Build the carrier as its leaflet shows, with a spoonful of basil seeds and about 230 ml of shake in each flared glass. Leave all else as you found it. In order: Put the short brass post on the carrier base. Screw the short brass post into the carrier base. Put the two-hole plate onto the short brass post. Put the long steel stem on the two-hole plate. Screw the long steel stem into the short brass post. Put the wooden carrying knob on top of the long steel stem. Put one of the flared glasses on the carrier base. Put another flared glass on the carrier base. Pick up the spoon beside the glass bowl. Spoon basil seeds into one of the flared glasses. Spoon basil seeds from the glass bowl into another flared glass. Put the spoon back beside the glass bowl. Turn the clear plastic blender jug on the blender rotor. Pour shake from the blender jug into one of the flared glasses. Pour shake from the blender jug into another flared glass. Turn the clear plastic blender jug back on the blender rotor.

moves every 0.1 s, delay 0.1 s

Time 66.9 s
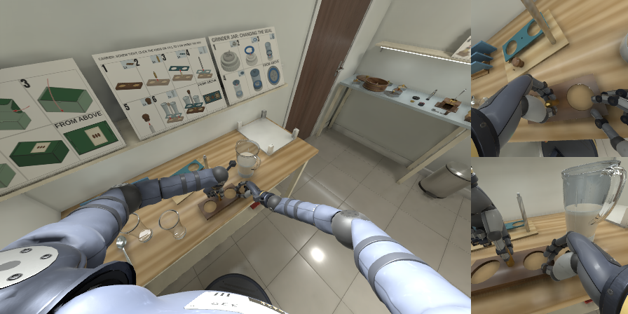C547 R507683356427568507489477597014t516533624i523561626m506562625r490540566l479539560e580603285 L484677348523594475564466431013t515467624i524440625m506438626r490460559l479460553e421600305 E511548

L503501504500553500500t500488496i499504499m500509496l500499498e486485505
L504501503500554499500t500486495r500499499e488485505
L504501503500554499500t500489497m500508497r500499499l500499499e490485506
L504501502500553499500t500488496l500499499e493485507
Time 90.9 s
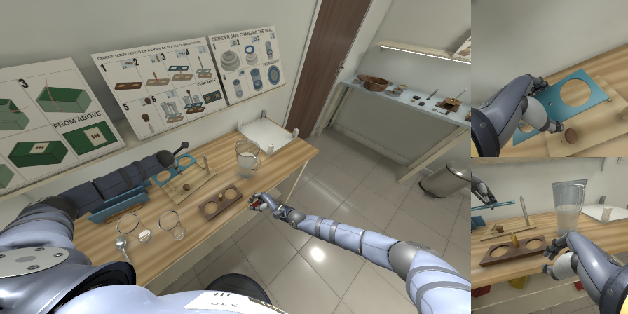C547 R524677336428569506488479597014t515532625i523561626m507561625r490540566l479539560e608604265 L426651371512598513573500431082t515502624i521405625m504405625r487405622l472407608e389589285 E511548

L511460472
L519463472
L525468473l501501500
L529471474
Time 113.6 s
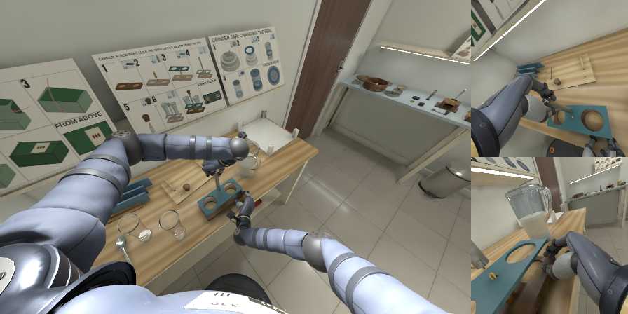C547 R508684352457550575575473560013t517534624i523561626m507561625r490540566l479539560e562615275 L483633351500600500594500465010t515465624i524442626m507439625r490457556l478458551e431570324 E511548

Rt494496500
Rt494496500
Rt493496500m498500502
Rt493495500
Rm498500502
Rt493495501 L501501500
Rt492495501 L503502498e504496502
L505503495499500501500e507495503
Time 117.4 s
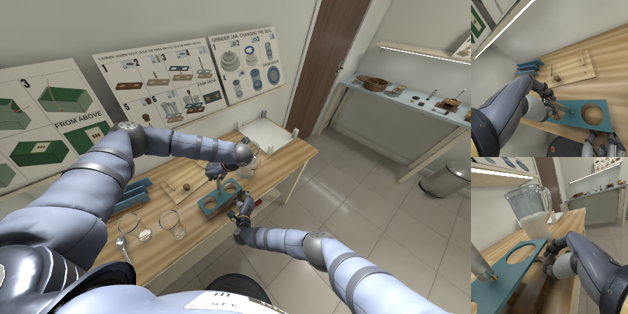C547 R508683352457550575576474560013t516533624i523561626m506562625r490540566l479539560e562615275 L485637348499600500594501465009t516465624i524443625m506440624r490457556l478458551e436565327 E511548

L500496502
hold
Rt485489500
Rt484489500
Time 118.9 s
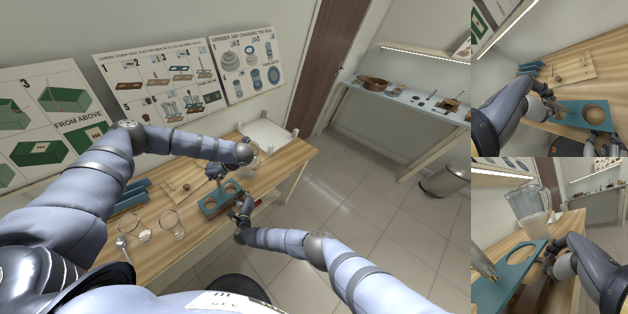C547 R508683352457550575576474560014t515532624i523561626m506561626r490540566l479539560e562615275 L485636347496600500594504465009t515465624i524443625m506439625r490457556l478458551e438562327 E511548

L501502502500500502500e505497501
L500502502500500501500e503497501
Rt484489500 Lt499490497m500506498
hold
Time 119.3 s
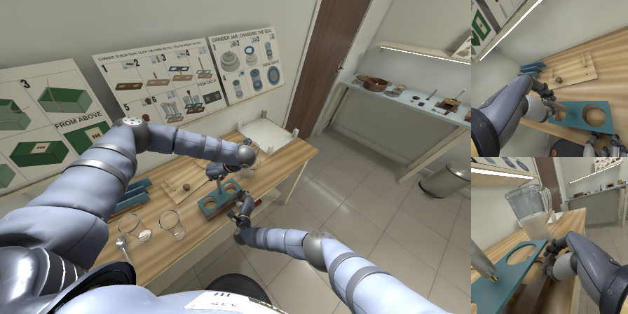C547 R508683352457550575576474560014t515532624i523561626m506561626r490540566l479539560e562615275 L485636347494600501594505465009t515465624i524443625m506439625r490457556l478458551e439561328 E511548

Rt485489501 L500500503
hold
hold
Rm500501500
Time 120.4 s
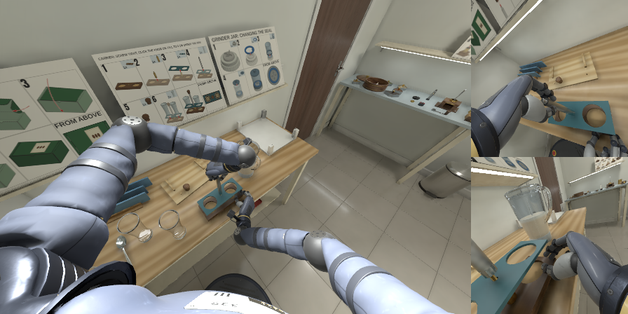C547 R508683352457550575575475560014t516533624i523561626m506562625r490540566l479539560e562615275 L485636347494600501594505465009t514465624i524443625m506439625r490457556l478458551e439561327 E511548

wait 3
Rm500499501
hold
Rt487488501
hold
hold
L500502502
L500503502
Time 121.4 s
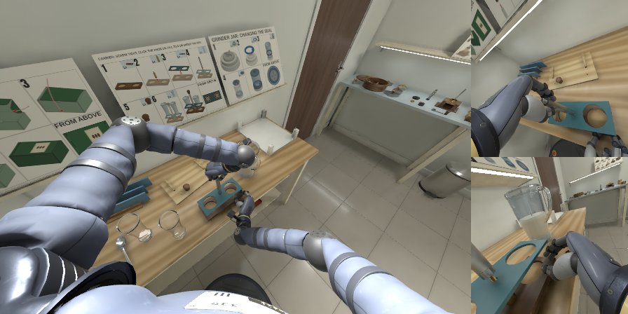C547 R508683352457550575576474560014t516532624i523561626m507561625r490540566l479539560e562615275 L485636347494600501594505465009t514465624i524443625m506439625r490457556l478458551e438561327 E511548

Rm499500500 L500503502
L500503502
hold
L500502502
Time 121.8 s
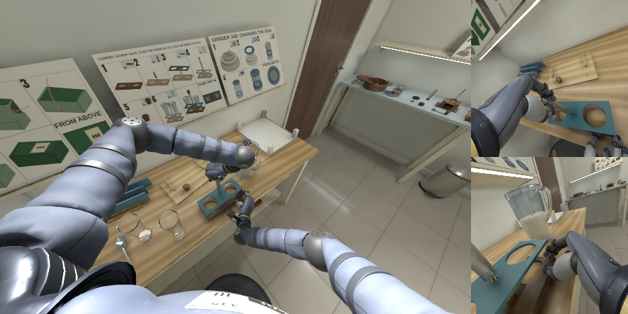C547 R508683352457550575575474560014t516533624i523561626m507562625r490540566l479539560e562615275 L485637347494600501594506465009t514465624i524443625m506439625r490457556l478458551e439562327 E511548

Lt501490497m500507497
hold
Rm498500501
Rt487488501
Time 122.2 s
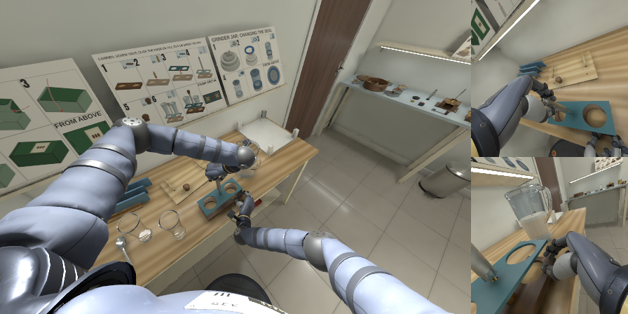C547 R508683352457550575575474560014t516532624i523561626m506562625r490540566l479539560e562615275 L485637347494600501594505465009t514465624i524443625m506439625r490457556l478458551e439562327 E511548

L500502502
Rt488489501m499500500 L500504502
L500505502
hold
hold
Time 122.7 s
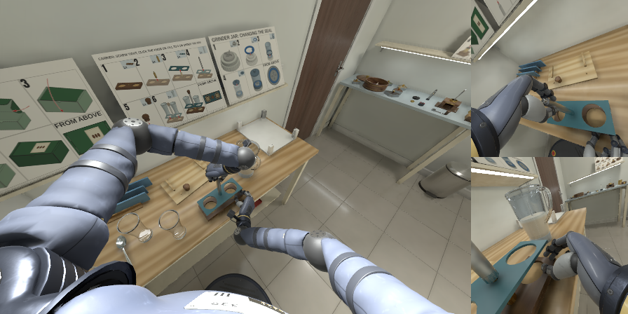C547 R508683352457550575575474560014t516532625i523561626m506561625r490540566l479539560e562615275 L485638347495600501594505465009t515466624i524444625m506440624r490457556l478458551e439563327 E511548

hold
Rt489489500 Lt500491498i499503499m500504499
Lt500496499i500501499m500502499
Lt500501500i500499500m500499500
Rm500500501 Lt500502500i500498500m500498500
Lt500503500i500497500m500496500
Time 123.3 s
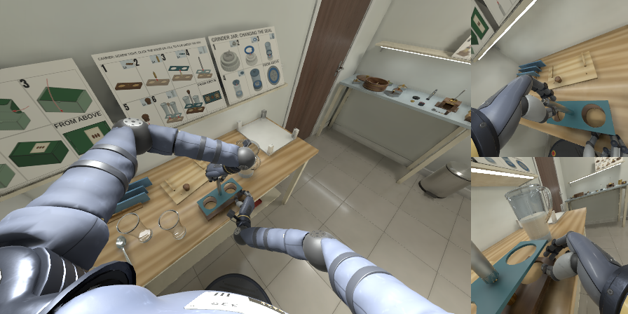C547 R508683352457550575575474560015t516532624i523561626m506561625r490540566l479539560e562615275 L485638347494600501594505465013t515469625i524442625m506439624r490457556l478458551e439563327 E511548

Rt489490501 Lt500503500i500496500m500495500
Lt500506499i500491500m500494500r500502503l500501501
Lm500497500r500502507l501502505
Lt500503500m501498501r500500505l500502504
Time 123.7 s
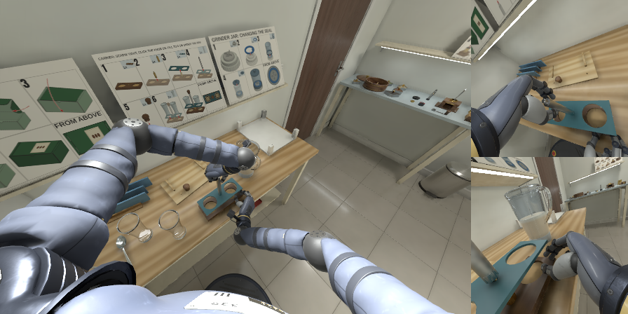C547 R508683352457550575575474560014t517532625i523561626m507561625r490540566l479539560e562615275 L485638347494600501594506465025t515474624i524434625m506433624r490459559l478459552e439563327 E511548

Rm499500501 Lr500500503l501502506
Lr500500502
Rt489490500 Lr500500502l501500504
Lr500500502l500500502
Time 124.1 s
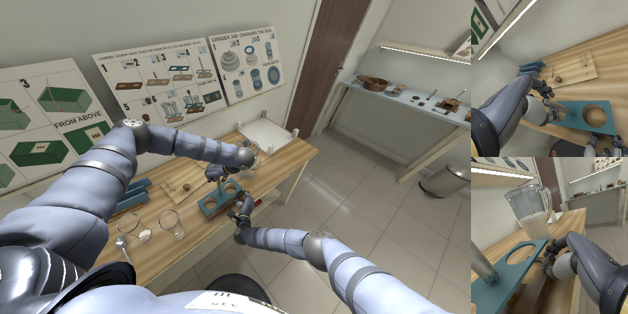C547 R508683352457550575576474560015t516532624i523561626m506561625r490540566l479539560e562615275 L485638347494600501594505465027t515475625i524432625m507432625r490459564l479461559e439563327 E511548

Lr500500502
hold
Rt489491501m499501502 L500501502499500499500
Rt489492501 L499501502496500490500r500501501
L498501503493500480500
L496500504492500476500
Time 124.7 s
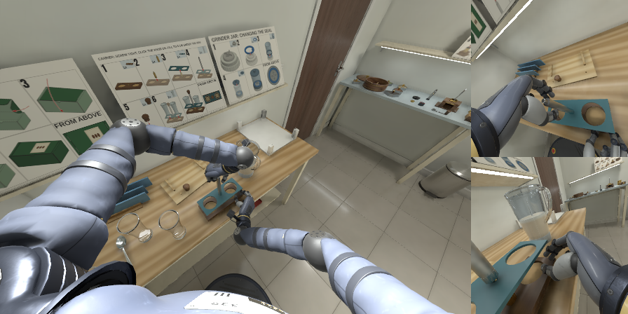C547 R508683352457550575576474560015t516531625i523561626m506561625r490540566l479539560e561615275 L485638347504600497594495465027t515475625i524432625m507432625r490459565l478461559e430563326 E511548

L496500504492499476500
Rt489492500 L498500503495491483500e475500491
Rm499502501 L500500502498483493500
L502500502500487499500
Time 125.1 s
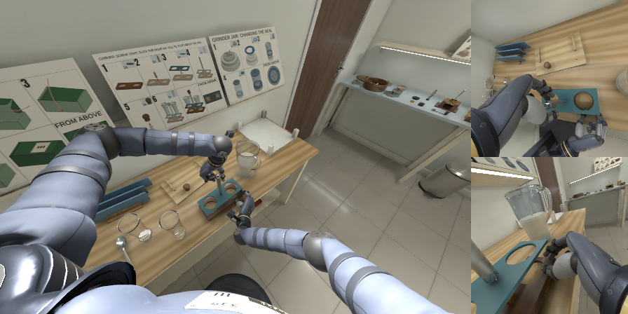C547 R509683352458550575576474560014t516532625i523561626m506561625r490540566l479539560e562615275 L485638347533594491591466475027t515475625i524432625m507432625r490460566l478461559e420563322 E511548

Rt489492500 L502502502500495501500
hold
L499501502499500500500
hold
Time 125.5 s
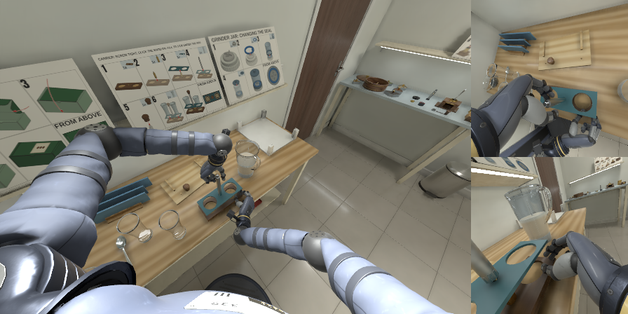C547 R508683352457550575575474560014t516532624i523561626m506562625r490540566l479539560e562615275 L485638347533594494592466483027t515475625i524432625m507432625r490460566l478461559e420563322 E511548

hold
Lt500495500i500502501m500504500
Lt500494500i500510501m500505500
Lt500494500i500510500m500505500
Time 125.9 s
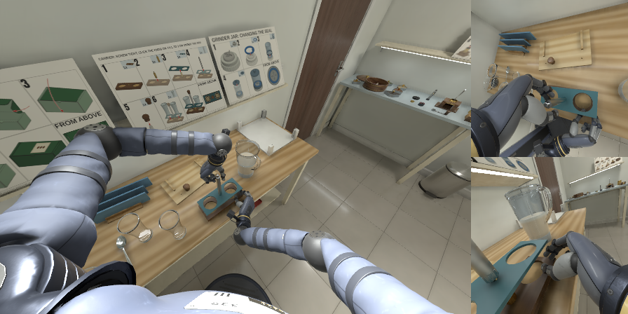C547 R508683352457550575575474560014t516532624i523561626m506562625r490540566l479539560e561615275 L485638347534594494592466483024t515473625i524433626m507434626r490460566l478461559e420563322 E511548

Rt489492500m498501502 Lt500495500m500506500
Lt500495500i500502499m500500499
Lt500497499i499504499m500502499
Rm499501502 Lt501491497i499506498m499505497r500500498l501500499
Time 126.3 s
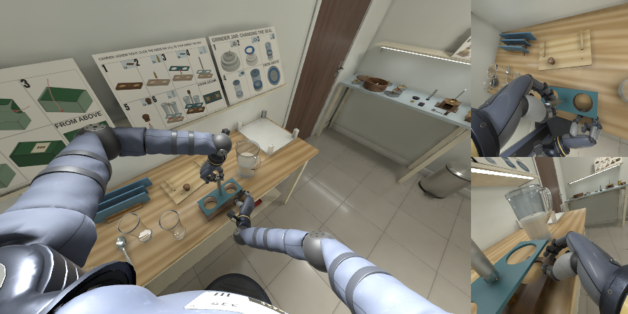C547 R508683352457550575576474560015t516532624i523561626m506561625r490540566l479539560e562615275 L485638347534594494592466483014t515467625i524440626m507436625r490460566l478461559e420563322 E511548

Lt501487495i498509497m499508497r500500497l501499497
Rt489494501 L501501502500502500500t501486495i498509497m499509497
L501501503500519500500r500500497l501499497
Rt489494500 L502501504500539499500m500509497r500500497l501499498
L502501504500550499500t501484495i498509497m500510496l500500498e489490497
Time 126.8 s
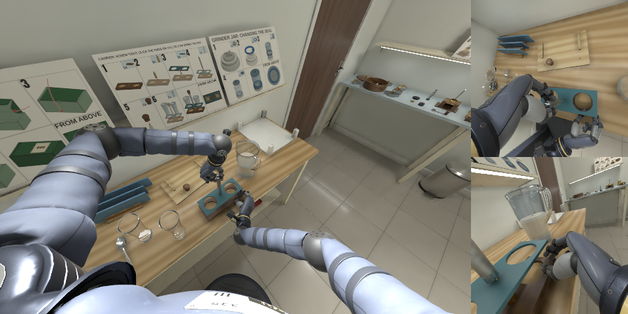C547 R508683352457550575576474560014t516532625i523561626m506562626r490540566l479539560e562615275 L485638347531594487587466465012t515466624i524442625m506437625r490460562l479460556e418562322 E511548

L502501504500552500500r500500497l500500498e489488497
Rm500501501 L503501504500552500500l500500498e488489496
L503501503500552500500r500499497l500499498
L503501502500552500500
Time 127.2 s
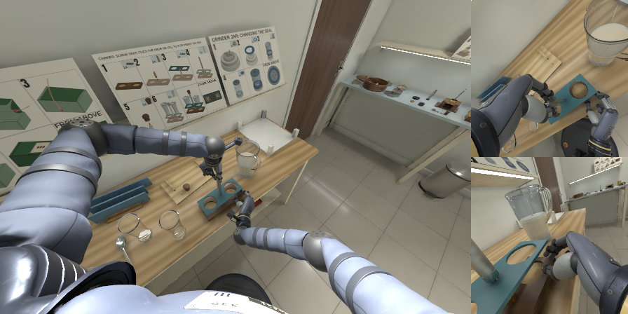C547 R508683352457550575576474560014t516532624i523561626m506561625r490540566l479539560e562615275 L485638347514594469538466414011t515467624i524443625m506438625r490460559l479460553e414558320 E511548

Rt489494500 L503501502500552500500
L503501502499552500500i499508497r500499499l500499498e493493497
L502501502499551500500
L502501501500551499500
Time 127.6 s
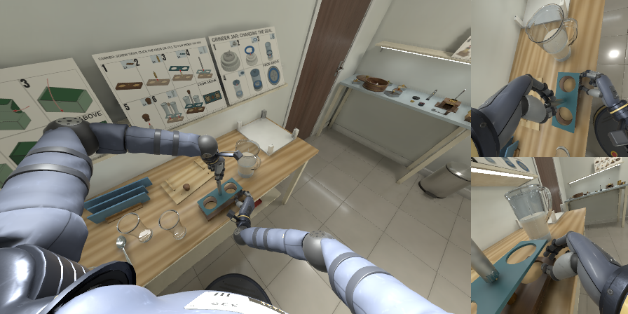C547 R508683352457550575576474560014t516532624i523561626m507562625r490540566l479539560e562615275 L486638347484594469459465416011t515467624i524443625m506438625r490458557l478458551e411556319 E511548

L502501501500552499500i498507498m500509497r500499499e499494500
L502501501500552500500
L502501501500552500500
Rm499500501 L501501501499552500500
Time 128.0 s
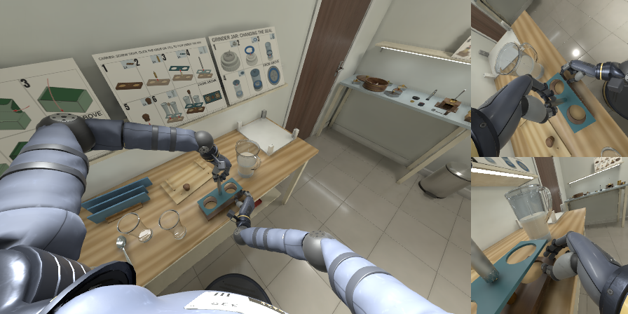C547 R508683352457550575576474560014t516532624i523561626m507562625r490540566l479539560e562615275 L486638347468594489411466468011t516467624i524443625m506439626r490458556l478458550e411554319 E511548

L501501501499552501500
L500501501500552501500t499483494m500508496r500499500
L500501501500550500500t499486495i499506498m500506497e511504505
L501501502499533500500t499495499i499502499m500502499
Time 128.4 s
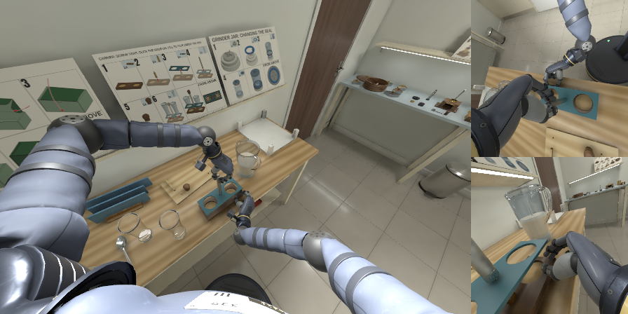C547 R508683352457550575576474560014t516532624i523561626m506562625r490540566l479539560e562615275 L486638346469594514414466538011t516467624i524443625m506438626r490457556l478458550e415557321 E511548

Lt500501500i500499500m500499500r500501500
Lt500502500i500498500m500498500r500501500
L501501503500500501500t499503500i500497500m500496500
Rm499499501 Lt499504500i500496500m500495500
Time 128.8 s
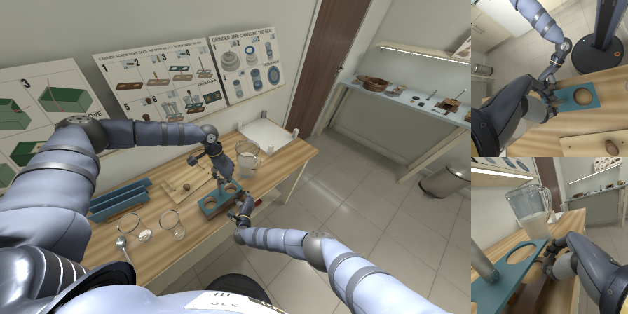C547 R508683352457550575576474560014t516532624i523561626m506562625r490540566l479539560e562615275 L486638347471594517419466547016t517470625i525441626m506437625r490458556l478458550e416557321 E511548

Lt499506500i500491500m500495500r500501502l500501501
L500502502i499491499r500502506l501502505
Lt499502500i499495500r500500505l500502504
Lr500501503l501501506
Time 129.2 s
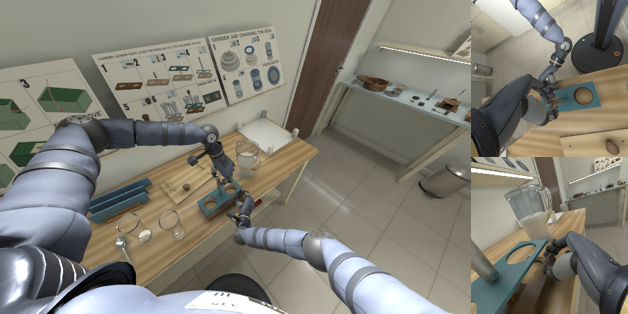C547 R508683352457550575576474560014t516532624i523561626m506562625r490540566l479539560e562615275 L486638347471594517419466547028t516475625i524432625m506432625r490459560l478460553e416557321 E511548

Rt488495501 L500501502500498500500t499499500i500501500r500500502
L500501503500481500500l501500504
L501501505499461500500r500500502l500500502e491496496
Rt488494500m498499501 L501501505499450500500r500500502e490491496
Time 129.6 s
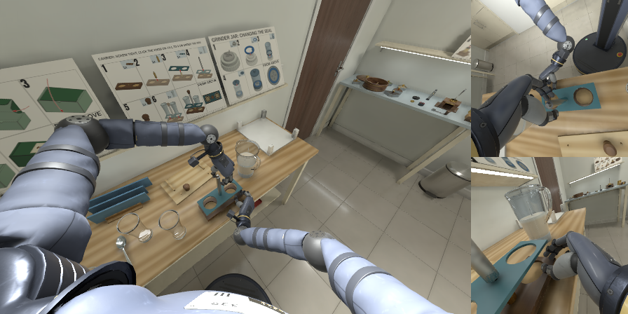C547 R508683352457550575575474560014t516533625i523561626m506562626r490540566l479539560e562615275 L486638347467594508409466522028t515475625i524432625m506432626r490459563l479461559e414556320 E511548

L500501505500448500500l500500501
L500501505500448500500r500500502
Rt489493499m499499500 L500501505500448499500
Rm499499500 L499501504500448499500
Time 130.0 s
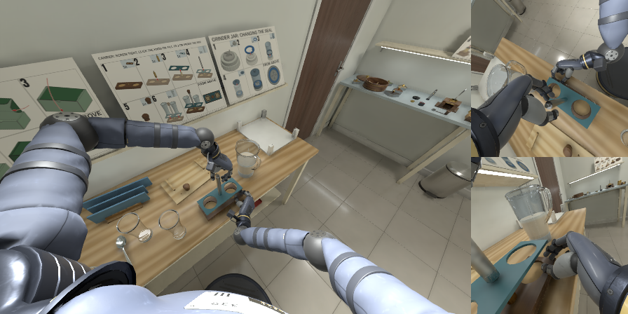C547 R508683352457550575575474560014t516533625i523561626m506562626r490540566l479539560e562615275 L486637347469594486415466460028t515475625i524432625m506432626r491459565l479461559e411554319 E511548

L499501504499448500500e498500499
L499501504499448500500e502501501
L499502503500448500500e504503502
L498502502500448500500
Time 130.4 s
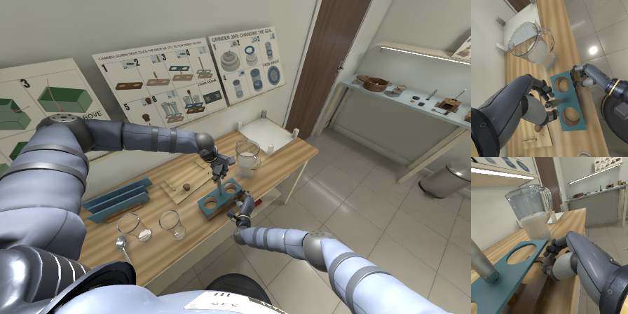C547 R508683352457550575575474560015t516532624i523561626m506562625r490540566l479539560e562615275 L485638347491594467475466409028t515475625i524432625m506432626r491459565l479461560e411555319 E511548

Rm500499500 L498501503499448500500
L498501502499448500500e511506505
L498502501499448500500
Rm499498501 L499501501500448500500
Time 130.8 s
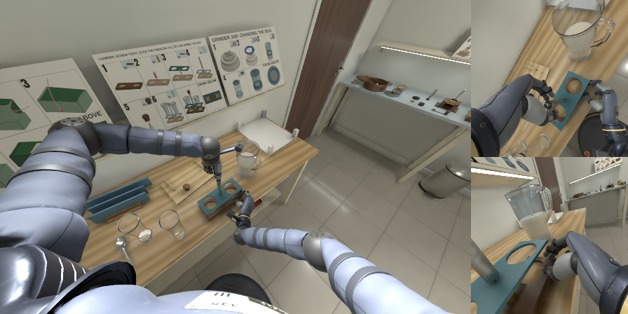C547 R508683352457550575575474560014t516532624i523561626m506562625r490540566l479539560e562615275 L485638347514594469538466414028t515475625i524432625m506432626r491459565l479461560e415558320 E511548

L498501501499448501500e513508505
L499501500499448500500
L499502500499450500500e513508504
L499502500499468501500
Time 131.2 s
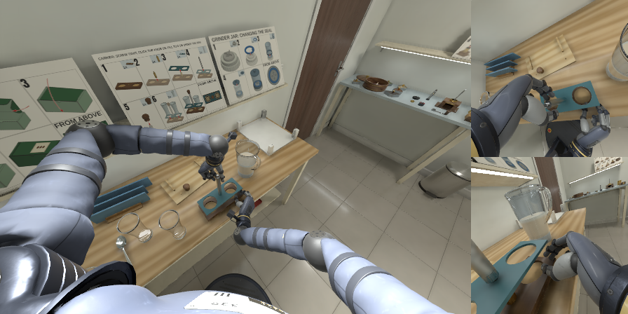C547 R508683352457550575576474560015t516532624i523561626m506561625r490540566l479539560e562615275 L485638347532594488587465465028t515475625i524432625m506432626r491459565l479461560e419562322 E511548

Rt489495501 L500501502500488500500
L501501502500498500500
hold
Rt489495500 Lt500495500i500503500m501504500
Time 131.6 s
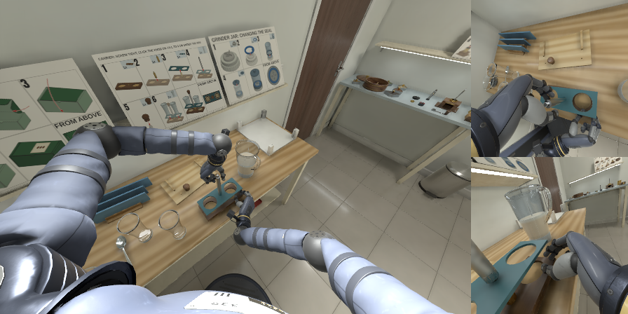C547 R508683352457550575576474560014t516533625i523561626m506562626r490540566l479539560e562615275 L485638347534594494592466483028t515475625i524432625m506432626r491459565l479461560e420562323 E511548

Lt500494500i500511500m501511500
Lt500494500i500510500m500508500
Rm499498500 Lt500494500i500505500m500501500
Lt500495500i500499500m500499499
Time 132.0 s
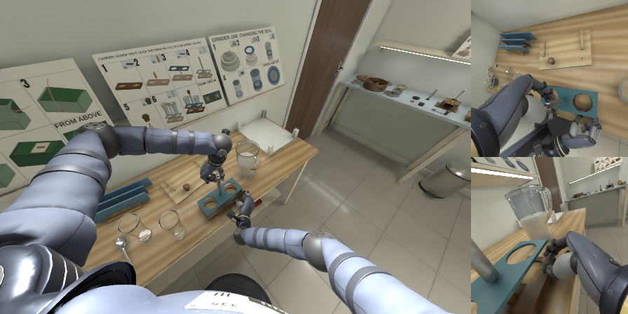C547 R508683352457550575576474560014t516533625i523561626m506562626r490540566l479539560e562615275 L485638347533594494593466483015t515469625i524440626m506437627r491459565l479461560e420562322 E511548

Lt500496499i499503499m500505498
Rt489494499m499498499 Lt501491497i499508498m499510497r500500498l500500498
Lt501486495i498511497m499513496r500500497
L501502502500502500500t502484494m499513495l501500497
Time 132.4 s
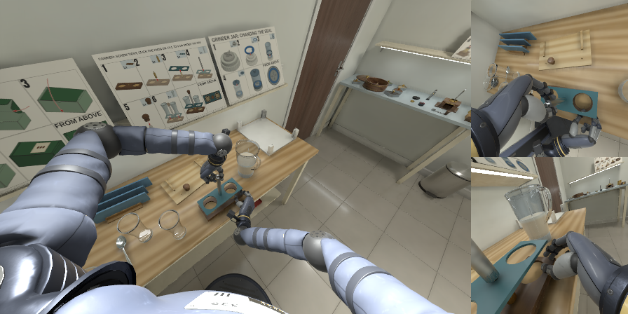C547 R508683352457550575575474560014t516533624i523561626m506562625r490540566l479539560e562615275 L485638347533594494593466483013t515467625i524441625m506437626r491459565l479461559e420562322 E511548

L502501503500520500500r499500497
L503501504499540499500m500511495r499500497l501499498
L503501504499550499500t501484494l500500498e489489497
L503501504500552499500r500500497l500500498
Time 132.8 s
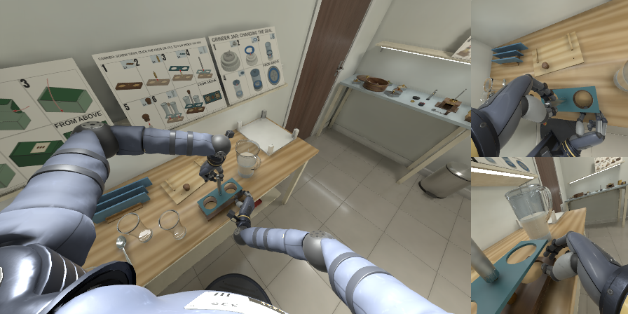C547 R508683352457550575575474560014t516532624i523561626m506562625r490540566l479539560e562615275 L485638347528594481579466450012t516467624i524442625m506438626r490459561l479460556e418560322 E511548

L504501503500552499500
L504501503500552499500t500484495r500499497l500499498e487491495
Rm499497501 L504501503500552499500
Rt489494501 L503501502500552500500
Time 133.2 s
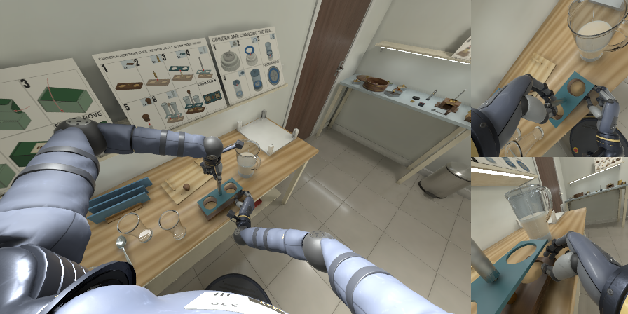C547 R508683352457550575575474560014t516532624i523561626m506562625r490540566l479539560e562615275 L486638347504594466512466407012t515468624i524443625m506438626r490459558l478459553e413556320 E511548

L503500501500552500500m500510496r500499498l500499498
L503501501500552500500e493493497
Rt489495500m499497500 L503501501499551500500
L502501501499551500500
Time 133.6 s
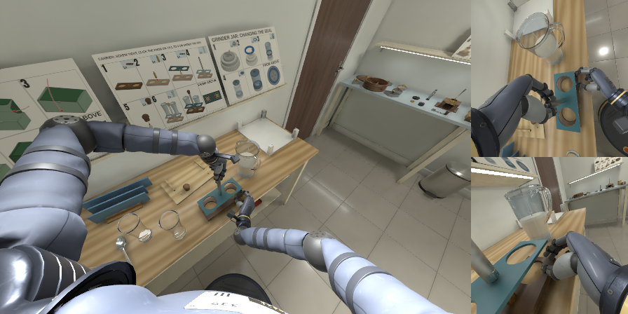C547 R508683352457550575576474560014t516532625i523561626m506561626r490540566l479539560e562615275 L486638347479594473444466425012t515468624i524443625m506438626r490458556l478458551e411554319 E511548

L502501501499552500500
L501501500500552500500e503498502
L501501500500552500500
L500501501500552500500
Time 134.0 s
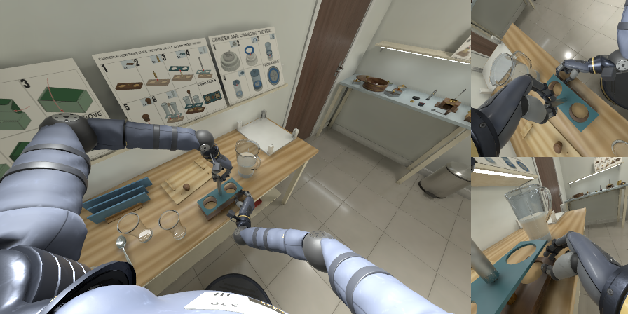C547 R508683352457550575576474560014t516532625i523561626m506561626r490540566l479539560e562615275 L486638347467594492409466477012t515468624i524443625m506439626r490458556l478458551e412554320 E511548

L500501501499552500500
L500501501499550501500t500486496i499505498m500508497r500499500e512505505
Rm499498499 L500501502500533501500t500495499i500502500m500503499
L501501503500513500500t500501500i500499500m500499500r500501500
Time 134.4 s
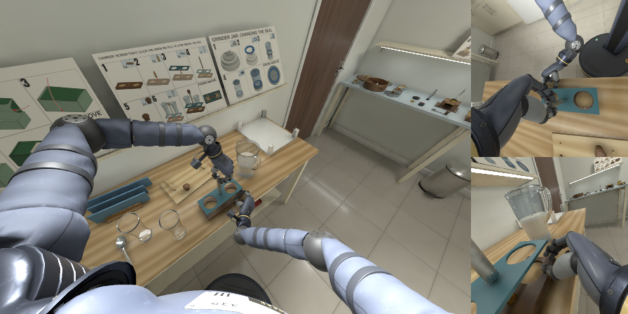C547 R509684352457550575576474560014t516532625i523561626m506561626r490540566l479539560e561615275 L486638347470594516416466543012t516468624i524442625m507439626r490458556l478458551e416557321 E511548

Lt499502500i500498500m500498500r500501500
Lt499503500i499497500m500496500
Lt499503500i499496500m500495500
Lt499505500i500492500m500494500r500501504l500500502
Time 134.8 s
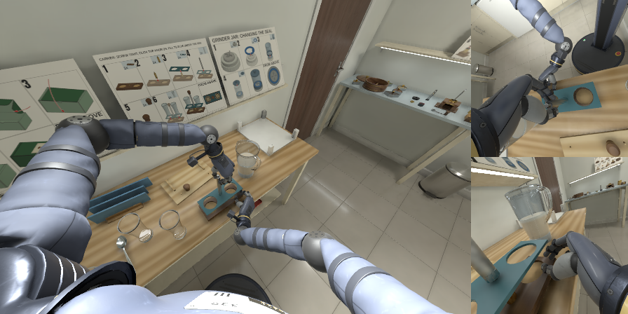C547 R508684352457550575575474560014t516533624i523561626m506562625r490540566l479539560e562615275 L486638347471594518419467547018t516471625i524439626m507436626r490459556l478458551e416557321 E511548

Rm499496500 Lt500503500i500492500m500496500r500501503l500501503
L499501502i500495500r500501507l501502506
Li500499500
L500501502499498501500r500500503l500500503
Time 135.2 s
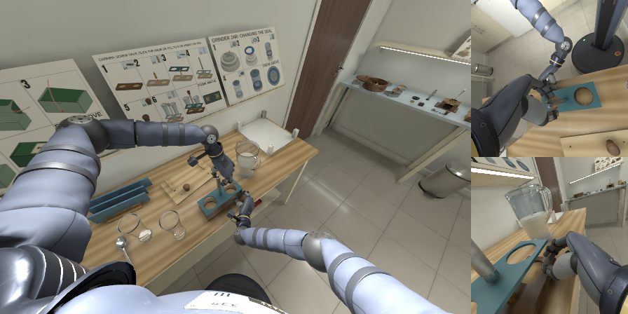C547 R508684352457550575575474560014t516532624i523561626m506562625r490540566l479539560e561615275 L486638347471594518419466547028t515475625i524432626m507432626r490460561l478460556e416557321 E511548

L501501503499481501500r500500502l500500502
L501501504500461500500t500499500r500500502e492494497
L500501505500450500500e490491496
L500501505500448500500r500500502l500500501e491493496
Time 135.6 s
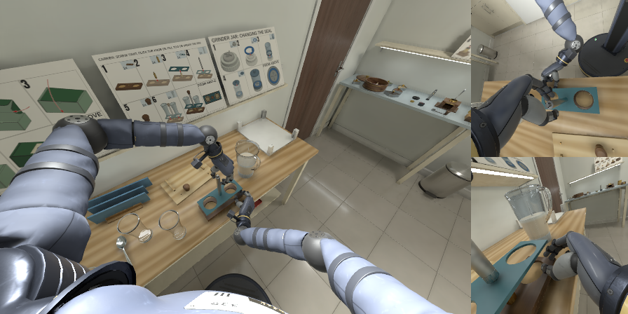C547 R508683352457550575575474560014t516532624i523561626m506561625r490540566l479539560e562615275 L485638347465594502406465504027t515474625i524432626m507432626r490460565l478460558e413554320 E511548

Rm499497499 L500501504500448499500e492495496
L500501504500448499500e494497497
L499501504499448500500l501501501e498498499
L499502504499448500500e500500500
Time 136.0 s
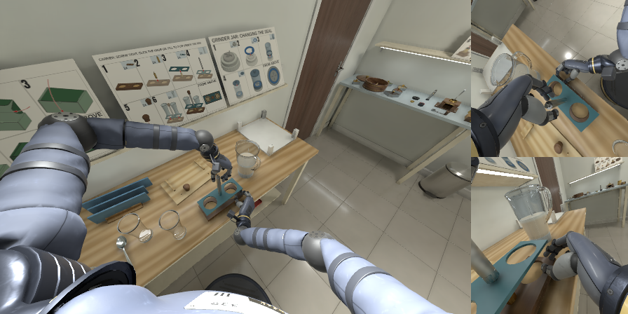C547 R508683352457550575575474560014t516532624i523561626m506562625r490540566l479539560e562615275 L486638347472594480424466445027t515474625i524432626m507432626r490460566l478460559e411553319 E511548

L499501504500448500500
L498501503500448500500
L498501503500448500500
L498502502499448500500e508505504
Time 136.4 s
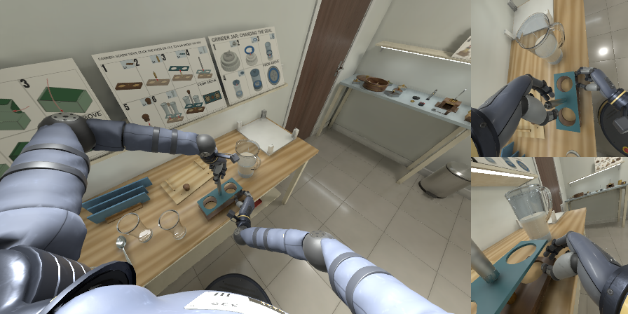C547 R508683352457550575575474560014t516532624i523561626m506562625r490540566l479539560e562615275 L485638347494594466484466407027t515474625i524432626m507432626r490460566l479461560e412555319 E511548

L498502502499448500500
L498501502500448500500
Rm499496500 L498501501500448500500e513508505
L498501500499448500500
